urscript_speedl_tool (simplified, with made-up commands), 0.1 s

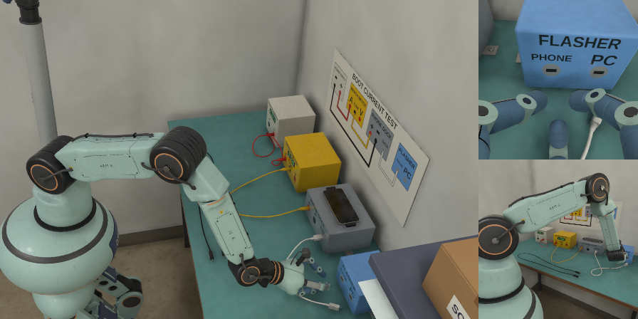R 253 1064 735, 87 47 16, -3 38 -92, 23, tips 0 -20 146, 17 10 147, -17 10 147. Base. Camera 1119, 1 65 76, 100 -2 0

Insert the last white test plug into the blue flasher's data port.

speedl(in_tool([0.023, 0.038, -0.038, -0.53, -0.13, -0.85]), a=5)
rq_move(213)
set_thumb([0.000, 0.000, 0.000])
set_index([0.000, 0.000, 0.000])
set_middle([0.000, 0.000, 0.000])
set_base([0.000, 0.000, 0.00])
